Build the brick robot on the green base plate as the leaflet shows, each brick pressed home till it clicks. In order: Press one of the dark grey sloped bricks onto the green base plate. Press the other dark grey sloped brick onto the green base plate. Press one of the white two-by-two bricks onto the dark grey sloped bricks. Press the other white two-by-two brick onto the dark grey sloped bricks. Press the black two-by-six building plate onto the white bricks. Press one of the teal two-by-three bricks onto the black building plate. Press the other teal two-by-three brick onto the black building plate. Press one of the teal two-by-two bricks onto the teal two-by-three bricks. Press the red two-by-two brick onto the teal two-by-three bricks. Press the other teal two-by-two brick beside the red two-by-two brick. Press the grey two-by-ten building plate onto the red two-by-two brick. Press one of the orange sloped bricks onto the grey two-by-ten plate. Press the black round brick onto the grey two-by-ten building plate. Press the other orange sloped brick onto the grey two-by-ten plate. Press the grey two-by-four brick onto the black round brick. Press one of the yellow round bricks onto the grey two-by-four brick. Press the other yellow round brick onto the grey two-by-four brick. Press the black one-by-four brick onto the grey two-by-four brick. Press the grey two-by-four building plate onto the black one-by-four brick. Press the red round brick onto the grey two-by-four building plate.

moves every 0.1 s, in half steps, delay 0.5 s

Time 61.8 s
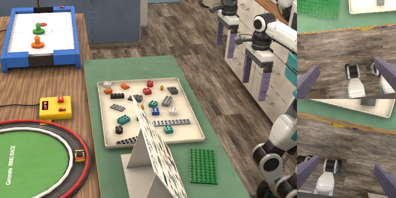C531 R591702701500600500477500597128e625615766 L603698605500600500477500597128e648642545

hold
B505500500
B516500500
B531500500
B544500500
B553500500
B556500500
B553500500
B546500500
B534500500
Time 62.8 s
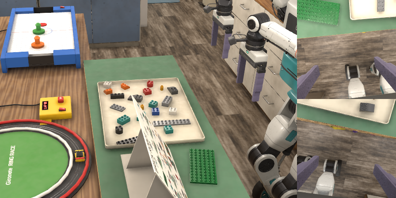C531 R583702699500600500477500597128e618615764 L594698603500600500477500597128e642642544

B519500500
B505500503
B498500510
B498500522
R499500498 B500500535
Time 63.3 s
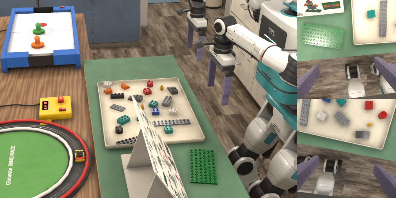C531 R555703693500600500477500597128e590615758 L566699596500600500477500597128e614642537

L498502497 B501500547
L501500497 B501500556
R501500497 B500500563
B500500569
L502500499 B500500574
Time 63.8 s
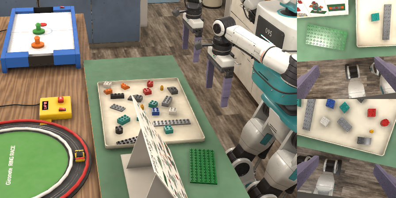C531 R551702688500600500473500596128e583615754 L567698591500600500473500596128e613642535

B500500576
B500500575
B500500573
B500500568
B500500562
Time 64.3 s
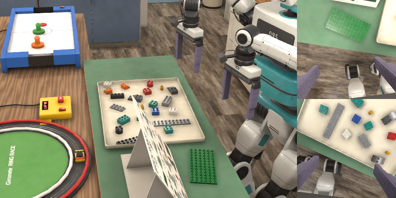C531 R546703662500600500451500587128e563615735 L585698572500600500451500587128e641642528

B500500553
L498500501 B500500543
B500500532
R499500503 L498500501 B500500520
L498500501 B500500508
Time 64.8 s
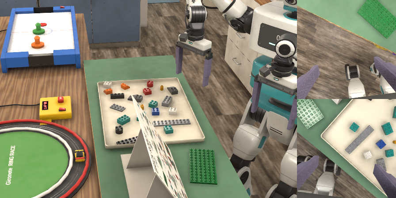C531 R549703631500600500429500571128e544615706 L611698555500600500429500571128e677642529

hold
R498500501
hold
L500500500
hold
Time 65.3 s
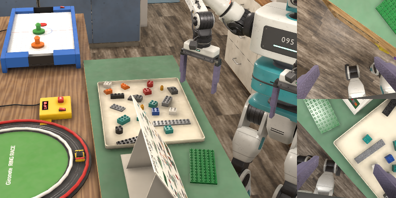C531 R553703618500600500421500561128e538615689 L624698551500600500421500561128e696642534

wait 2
R495500503
R489500509502498503500
R482500513503496505500e509490507
R475498517502494508500e513484511
R468496524502492508500e515484517
R461496532505490509500e515484521
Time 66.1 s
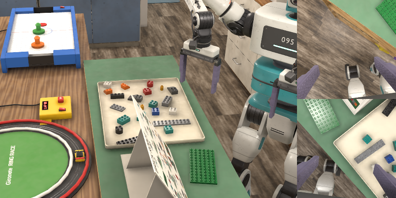C531 R553702618500600500421500561128e538615689 L623698551500600500421500561128e696642534

R455496538506490510500e519484524
R449494544507488512500e523480528
R447492552510488513500e526480531
R445490560510488513500e528480535
R444488566512486512500e532480539
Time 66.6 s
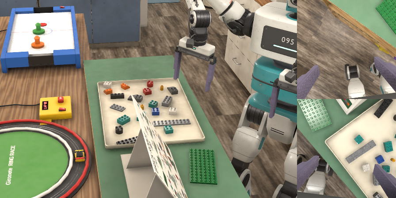C531 R546702623494600502418494556128e540613692 L623698551500600500421500561128e696642534

R446488574512486509500e534482542
R448488582512488509500e536486546
R451488587511488507500e538488549
R457490593512486505500e542492552
R464494596513486502500e542498552
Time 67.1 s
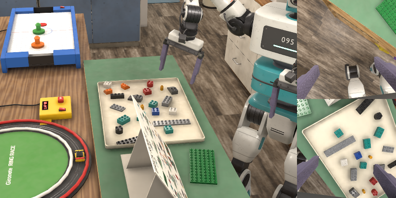C531 R532700637483598508413481546128e546608701 L623698551500600500421500561128e696642534

R474500597512486500500e543504553
R484504598510486497500e543508553
R494510596509486495500
R501518592508486493500
R509526585506484490500
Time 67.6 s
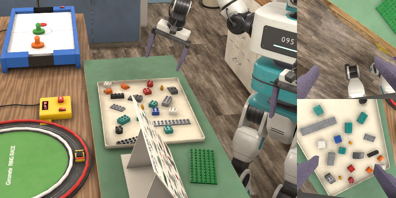C531 R519697661477596515409473531128e556606715 L623698551500600500421500561128e696642534

R516532579504484486500e537532550
R523536570502484487500e534540550
R527542558500482488500e534540545
R531544549497482488500e532540542
R533546541496482486500e527542538
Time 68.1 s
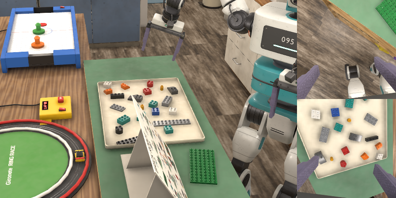C531 R516701686479596518404476516128e569609732 L623698551500600500421500561128e696642534

R533546532496480489500e527544533
R534546522494480490500e526544531
R533542513494482490500e521542527
R530540508495484491500e519540524
R530538503493484492500e517536518
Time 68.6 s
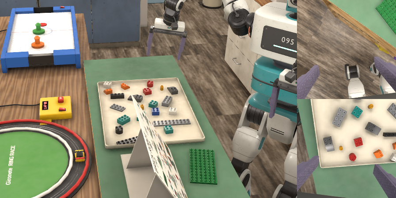C531 R523712703488598513401488500128e579620745 L623698551500600500421500561128e696642534

R525532499494486494500e514532515
R521526497494488494500e510528513
R517522497495490496500e508524509
R512516497496492498500e506518506
R510510497e504510502
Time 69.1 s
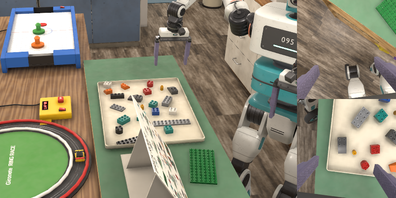C531 R532723707495600506401496484128e586632753 L623698551500600500421500561128e696642534

R506504499499498498500e500506500
hold
hold
hold
R495512496500498500460
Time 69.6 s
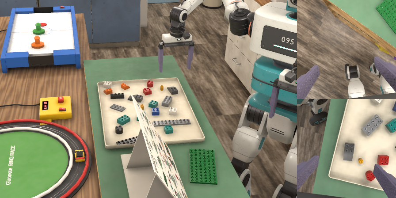C531 R537730706499600500404500472128e589639756 L623698551500600500421500561128e696642534

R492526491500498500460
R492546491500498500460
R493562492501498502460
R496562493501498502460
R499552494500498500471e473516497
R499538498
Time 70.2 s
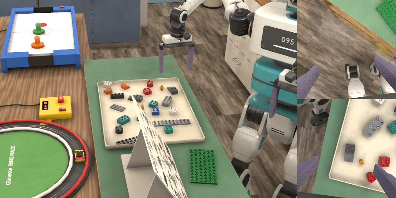C531 R538731706500600500404500472128e588640756 L623698551500600500421500561128e696642534

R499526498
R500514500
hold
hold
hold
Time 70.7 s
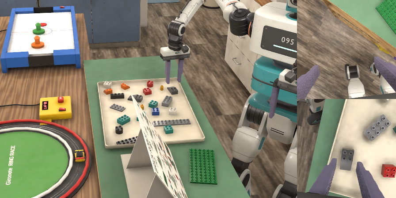C531 R536746704500600500405500469046e578643755 L623698551500600500421500561128e696642534

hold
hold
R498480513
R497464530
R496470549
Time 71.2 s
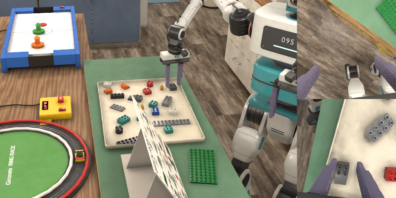C531 R536750704500600500405500469046e576644754 L623698551500600500421500561128e696642534

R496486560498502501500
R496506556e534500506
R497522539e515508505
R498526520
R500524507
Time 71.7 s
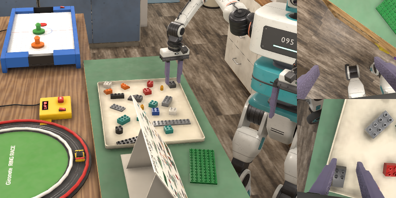C531 R536746707500600500405500469046e580642755 L623698551500600500421500561128e696642534

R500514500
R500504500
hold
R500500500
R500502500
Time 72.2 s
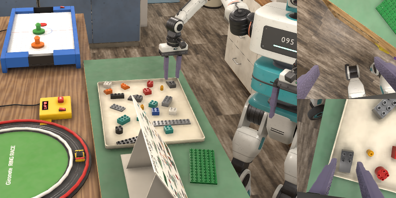C531 R535747719500600499405499470046e588641757 L623698551500600500421500561128e696642534

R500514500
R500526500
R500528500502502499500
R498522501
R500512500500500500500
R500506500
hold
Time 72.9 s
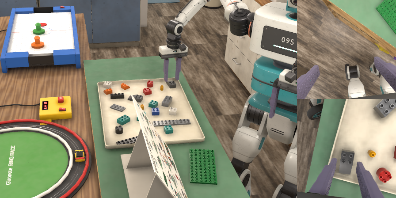C531 R535751719500600500405499470046e586642756 L623698551500600500421500561128e696642534

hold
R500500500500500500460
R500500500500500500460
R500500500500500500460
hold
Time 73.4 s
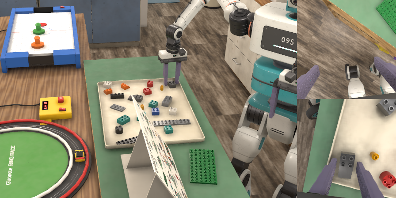C531 R535756719500600500404500471046e583643756 L623698551500600500421500561128e696642534

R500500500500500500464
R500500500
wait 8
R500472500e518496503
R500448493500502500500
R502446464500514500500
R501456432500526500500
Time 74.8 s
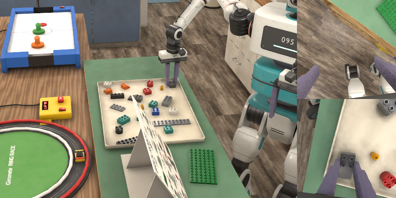C531 R535756719500600500404500471030e583643756 L623698551500600500421500561128e696642534

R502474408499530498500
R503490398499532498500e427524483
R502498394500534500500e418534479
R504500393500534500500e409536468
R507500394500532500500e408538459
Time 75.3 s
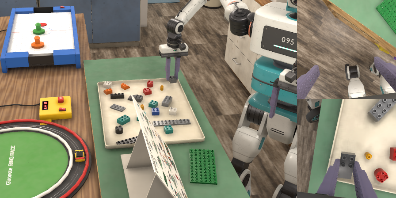C531 R535746714499600500402499478030e586641756 L623698551500600500421500561128e696642534

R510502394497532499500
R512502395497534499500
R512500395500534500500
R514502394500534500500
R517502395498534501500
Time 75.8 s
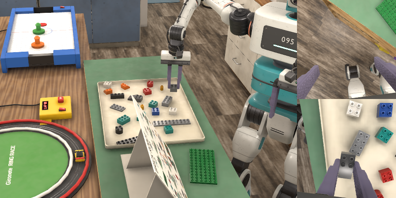C531 R536743686500600501400500509030e566648751 L623698551500600500421500561128e696642534

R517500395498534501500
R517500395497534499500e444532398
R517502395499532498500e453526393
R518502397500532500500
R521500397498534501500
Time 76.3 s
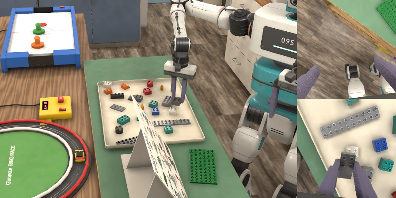C531 R539744659500600501407500536030e541659732 L623698551500600500421500561128e696642534

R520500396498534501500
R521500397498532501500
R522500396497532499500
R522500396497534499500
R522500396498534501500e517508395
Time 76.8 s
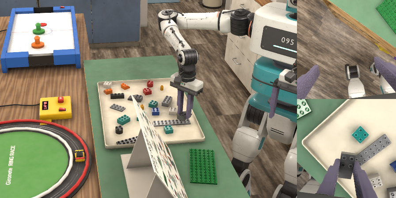C531 R544744628500600501425500566030e526668703 L623698551500600500421500561128e696642534

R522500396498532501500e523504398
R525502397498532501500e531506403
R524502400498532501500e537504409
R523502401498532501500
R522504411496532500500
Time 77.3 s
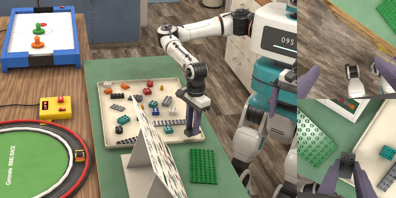C531 R550744599500600501449500586030e525674673 L623698551500600500421500561128e696642534

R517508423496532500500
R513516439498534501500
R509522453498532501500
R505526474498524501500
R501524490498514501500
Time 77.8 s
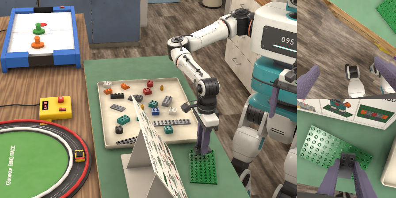C531 R556745574500600501475499597030e534675645 L623698551500600500421500561128e696642534

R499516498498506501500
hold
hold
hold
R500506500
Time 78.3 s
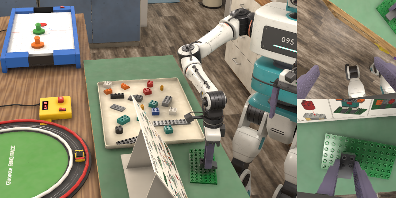C531 R559750559500600500505500600030e544678632 L623698551500600500421500561128e696642534

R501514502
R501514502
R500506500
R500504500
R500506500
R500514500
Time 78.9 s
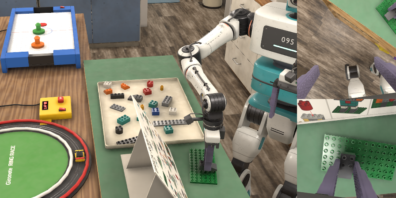C531 R559751559500600500507500600030e545679632 L623698551500600500421500561128e696642534

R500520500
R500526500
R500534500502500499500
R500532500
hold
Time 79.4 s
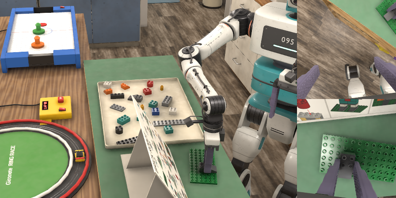C531 R559754559500600500507500600030e545680632 L623698551500600500421500561128e696642534

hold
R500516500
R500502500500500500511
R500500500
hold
